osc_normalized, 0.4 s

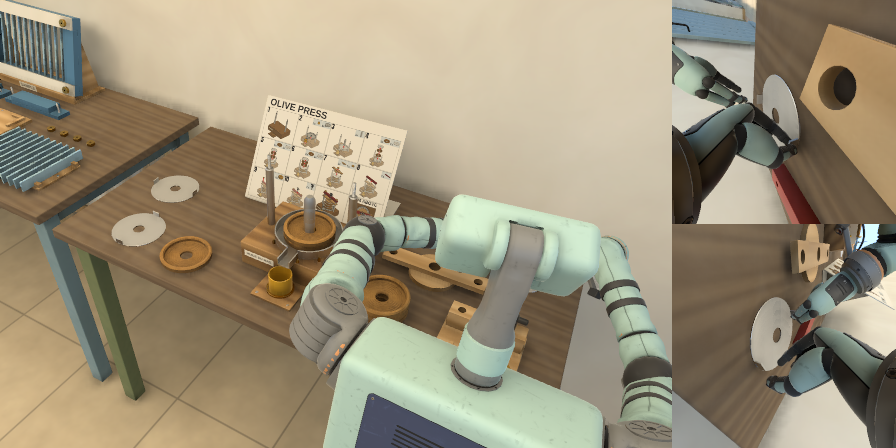R 736 -73 830, 62 -10 -78, -1 99 -14, 10, tips 13 23 104, 13 55 105, 6 37 63. L 720 64 795, 58 25 -77, -23 96 13, 0, tips 14 -33 102, 14 -43 103, 5 -38 53. Base. Camera -397 -17 1720, 70 34 -62, 47 -88 5

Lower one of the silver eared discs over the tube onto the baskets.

[-0.001, -0.006, -0.001, 0.000, 0.000, 0.000, 0.74, 0.000, 0.000, 0.000, 0.000, 0.000, 0.000, 0.000, 0.000, 0.000, -0.004, -0.009, 0.001, 0.000, 0.000, 0.000, 1.00, 0.000, 0.000, 0.000, 0.000, 0.000, 0.000, 0.000, 0.000, 0.000, 0.000, 0.000, 0.000]
